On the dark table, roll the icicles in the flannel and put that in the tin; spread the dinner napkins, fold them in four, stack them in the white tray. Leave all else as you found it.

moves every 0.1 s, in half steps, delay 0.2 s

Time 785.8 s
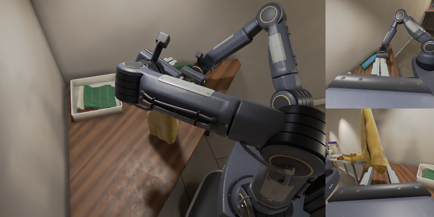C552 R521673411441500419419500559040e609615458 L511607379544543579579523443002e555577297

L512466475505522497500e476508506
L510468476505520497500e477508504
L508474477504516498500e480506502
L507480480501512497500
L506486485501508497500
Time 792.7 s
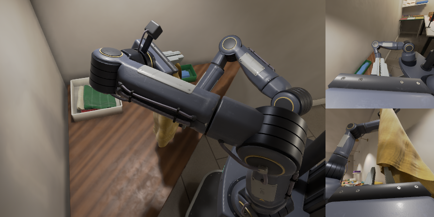C552 R520664363472444422406500534025e579653458 L514596371563537568564524427002e548579298

R526490488508500498500
R522492490510500497500
R517492493511500496500
R511494496517500493500
R511494499523500492500e520428496
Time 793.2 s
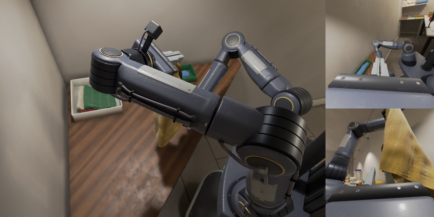C552 R525662361470449419406500534025e582649459 L514596371563537568564524427002e548579298

R511494499529500491500
R511494499531500490500
R511494499528500489500
R509494500523500492500
R506496499515500494500
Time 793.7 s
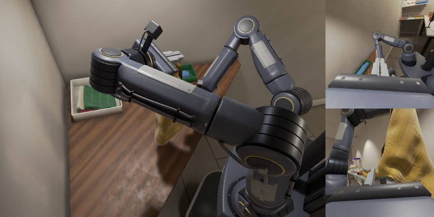C552 R527660360466475409406500535025e591626457 L514596371563537568564524427002e548579298

R504498498508500498500
R502498499
hold
hold
hold
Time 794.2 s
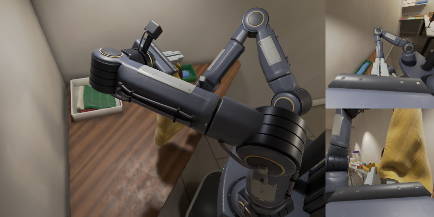C552 R528660361466483408406500535025e593620455 L514596371563537568564524427002e548579298

hold
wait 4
R502500499494500501500
R502500499487500505500 L500500500
R501502497477500508500 L496500502
R501504497472500511500 L496500502
